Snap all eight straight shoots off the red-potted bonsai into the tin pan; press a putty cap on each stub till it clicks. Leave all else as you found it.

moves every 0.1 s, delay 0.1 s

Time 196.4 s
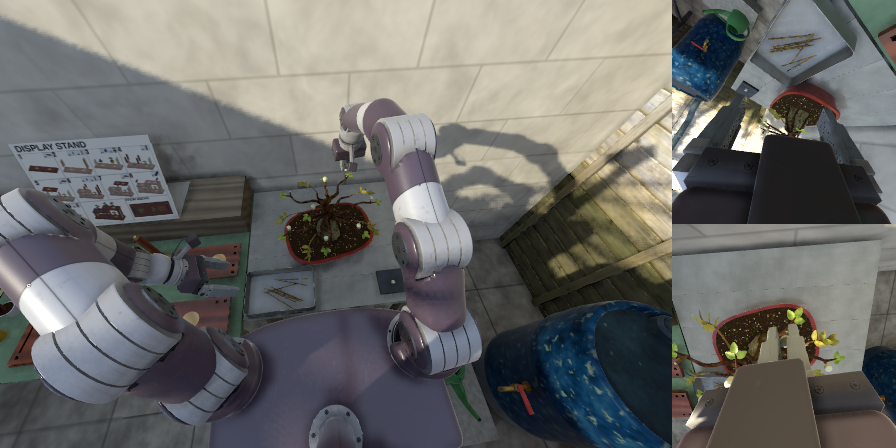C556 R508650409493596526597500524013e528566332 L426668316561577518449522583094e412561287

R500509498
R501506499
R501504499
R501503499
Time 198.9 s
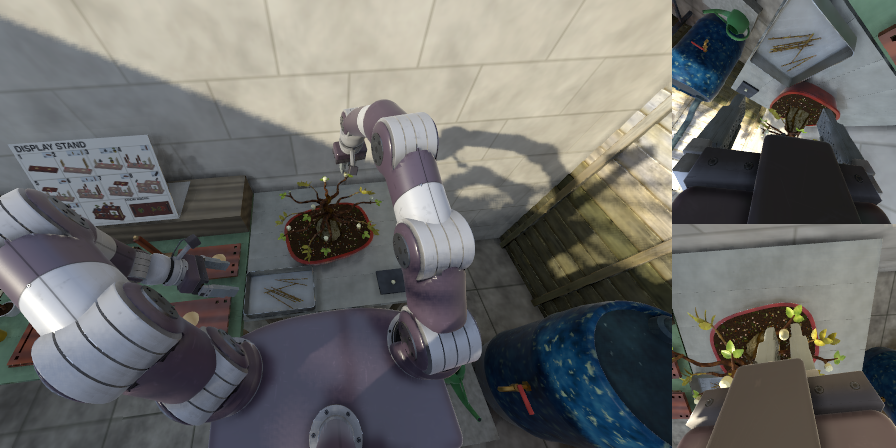C556 R509650406494596527597500524019e528564330 L426668316561577518449522583094e412561286

R529512456499504500500
R529518455499505500500
R528521455500505500500
R528523455500505500500
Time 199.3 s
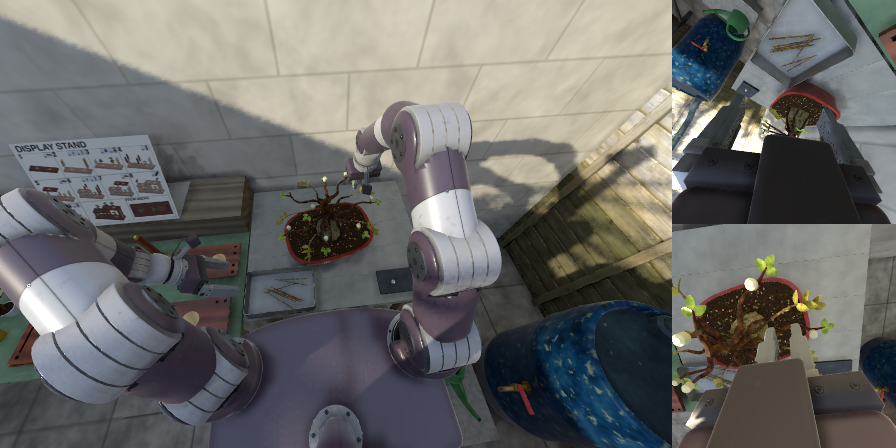C556 R520654390495596528598500518019e533555321 L426668316561577518449522583094e412562287

R527524456499505500500
R526525457499505500500e510498495
R525527458500506500500e509502499
R524530460500506500500e509507504
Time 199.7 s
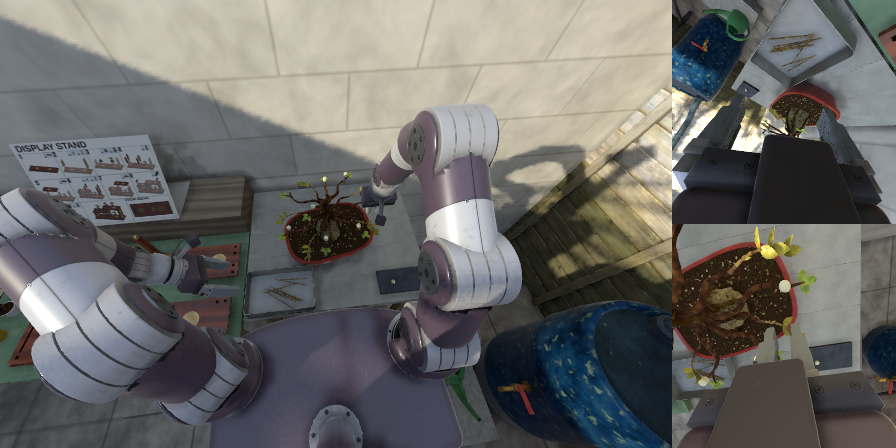C556 R531664372497596528599500511019e538553316 L426668316561577518449522583094e412562287

R523533461500506500500
R523535463500506500500
R523537465500507500500
R521539467500507500500
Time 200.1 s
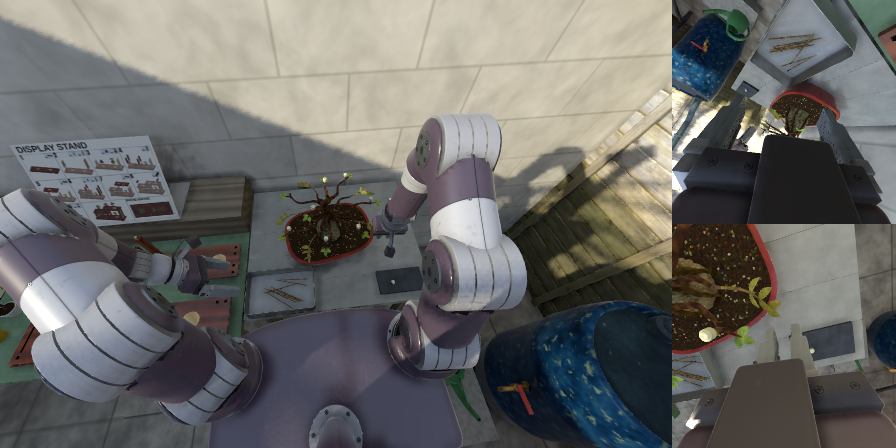C556 R540679357499596529600500502019e542558319 L426669317561577518449522583094e411562287

R519541468500507500500
R518542469500508499500e515540526 Le501500500
R518542470500508499500e516545525
R516542473500508499500
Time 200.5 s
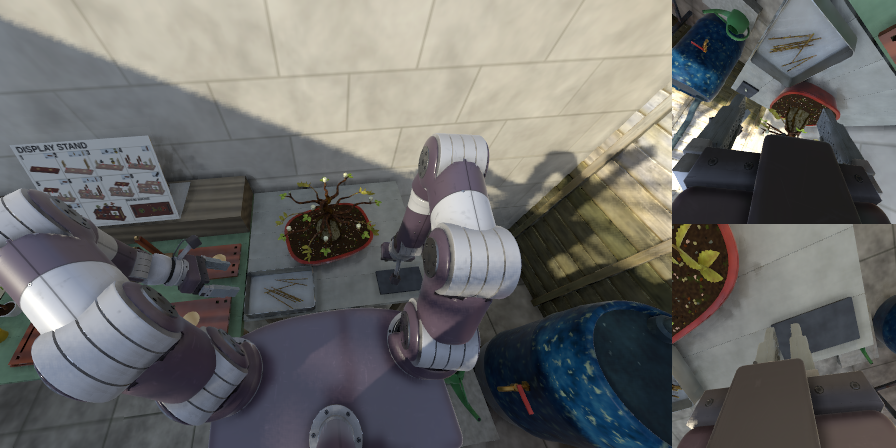C556 R548696344502596529600501492019e548572327 L426669317561577518449522583094e411562287

R513540478501506500500
R508526486501504500500
R503512494
hold
